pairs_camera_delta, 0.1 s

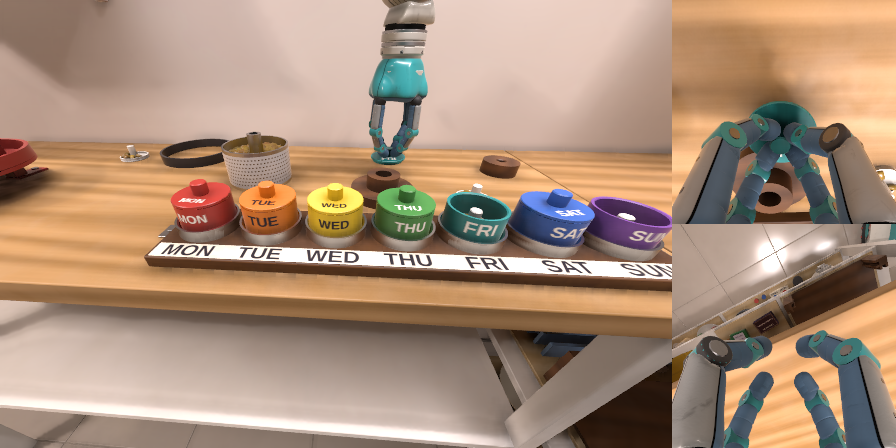R 707 130 -121, -1 82 57, -25 -55 79, 29, tips 0 -22 123, 21 0 123, 0 21 123, -21 0 123. L 92 -128 407, 0 83 56, 77 -36 52, 9, tips 0 9 123, 13 0 123, 0 -13 123, -10 0 123. Base. Head 24 34. Camera 171, 0 -83 -56

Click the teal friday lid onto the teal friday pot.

R: position x=+0 y=+0 z=+0 grip=+1 thumb thumb_x=+0 thumb_y=+0 thumb_z=-1 index index_x=+0 index_y=+0 index_z=+0 middle middle_x=+0 middle_y=+0 middle_z=+0 ring ring_x=+0 ring_y=+0 ring_z=-1 | L: position x=+18 y=+7 z=-45 rotation rx=-0.1 ry=-0.2 rz=-0.1 grip=-9 thumb thumb_x=+0 thumb_y=-21 thumb_z=-14 index index_x=-30 index_y=+0 index_z=-23 middle middle_x=+0 middle_y=+30 middle_z=-22 ring ring_x=+29 ring_y=+0 ring_z=-23 | base forward=+0 left=+0 turn_left=+0.0 | head pan=-0.1 tilt=+0.0
